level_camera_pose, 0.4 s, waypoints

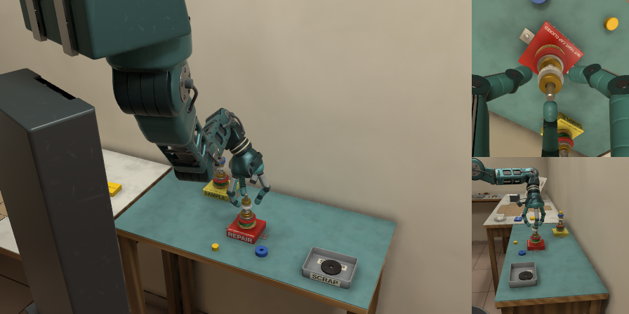R 16 823 1191, 0 100 0, -95 0 30, 48, tips 0 -32 152, 28 16 152, -28 16 153. Base. Camera 949, -1 50 87, 100 2 0
R504706548500600500405500530048t500500500i500500500m500500500 B500500500

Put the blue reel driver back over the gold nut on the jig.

R505693546500600500400500493048
